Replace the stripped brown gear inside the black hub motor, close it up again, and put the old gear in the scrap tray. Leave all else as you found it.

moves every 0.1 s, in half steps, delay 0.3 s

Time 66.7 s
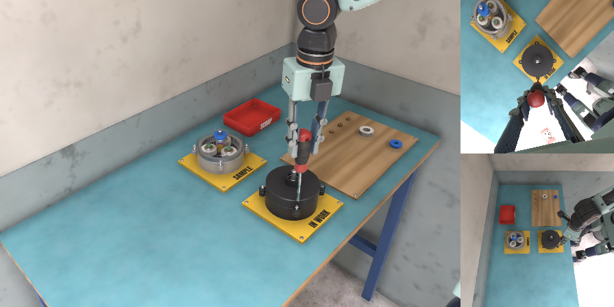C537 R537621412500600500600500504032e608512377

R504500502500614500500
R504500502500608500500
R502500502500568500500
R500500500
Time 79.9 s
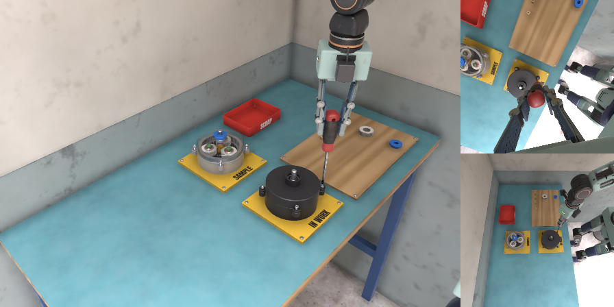C537 R555621431500600499595500470032e615511381

R504500502500614500500
R504500500500608500500
R502500498500568500500
hold
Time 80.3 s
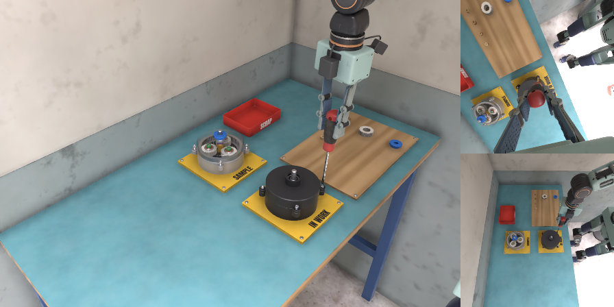C537 R556621431500600500539500408032e615511379

R500502500500504500500
hold
R502508500
R500512500500492500500
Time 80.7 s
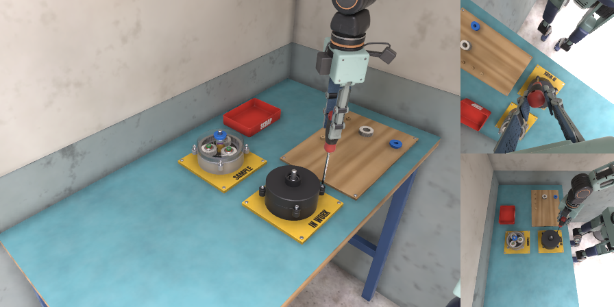C537 R556621431500600500510500401032e615511379

R498508502500452500500
R496504500500410500500
R496504500500388500500
R498504498500384500500
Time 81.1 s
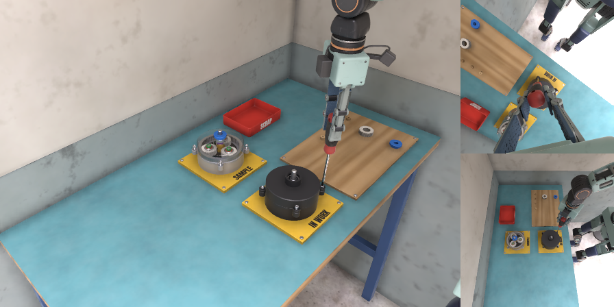C537 R556623431500600500524500403032e614511380

R498504498500384500500
R498504496500386500500
R498504496500382500500
R500504496500386500500
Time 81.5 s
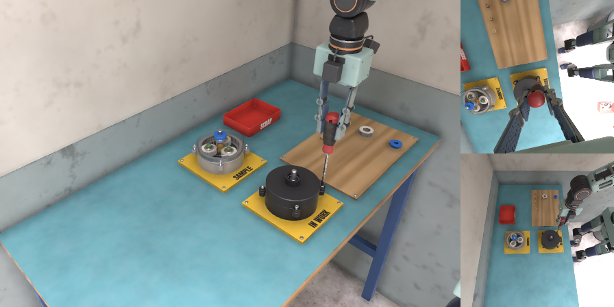C537 R555623431500600500588500452032e615511381

R500504496500382500500
R500504496500382500500
R500504498500382498500
R502504498500384498500
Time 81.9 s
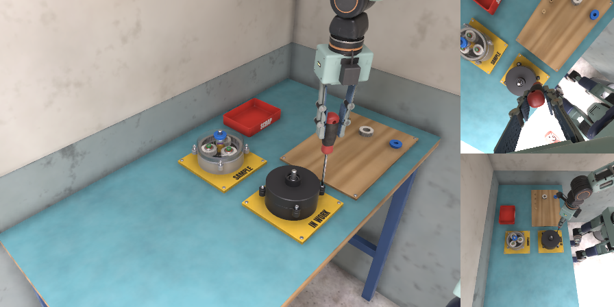C537 R555623430500600500594500535032e616511382

R504504498500384500500
R504504498500386500500
R504504498502386498500
R502504500502382498500
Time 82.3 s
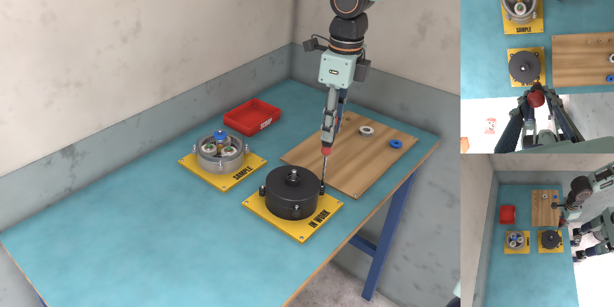C537 R555623430500600500533500594032e617511382

R504504502500386498500
R504504502500384498500
R504504502500386500500
R504504502502384500500
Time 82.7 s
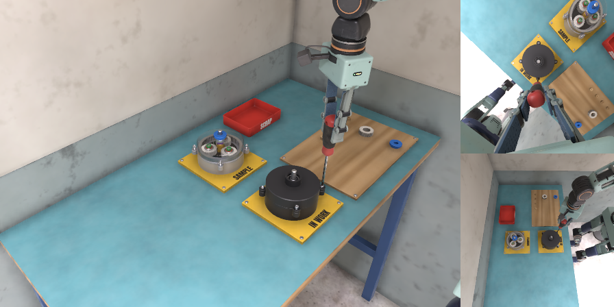C537 R556623429500600500451500587032e618511383

R502504502502384498500
R500504504502390498500
R502504504500430498500
R502504502
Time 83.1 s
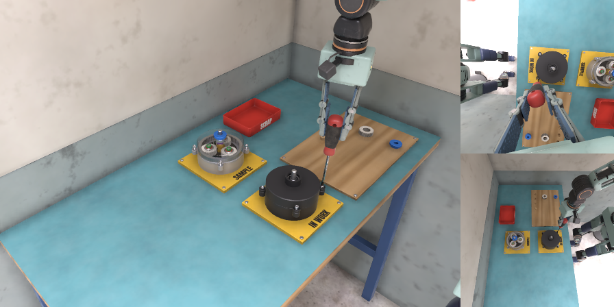C537 R557622430500600500402500521032e620511384

hold
hold
R500496500
R500490500500506500500
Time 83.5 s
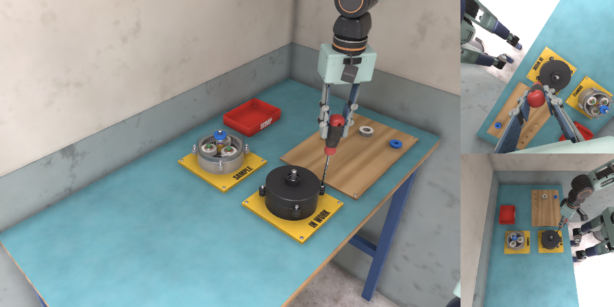C537 R557622430500600500400500491032e620511385

R500490498500546500500
R498494498500590500500
R498498498500608500500
R498500498500612500500
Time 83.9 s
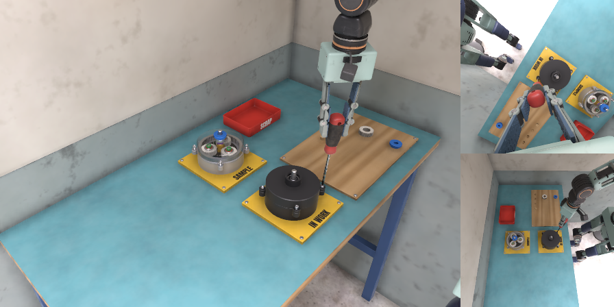C537 R557621430500600500400500505032e620510384

R498500498500614500500
R496498498500614500500
R496498500498612500500
R496500500498614502500
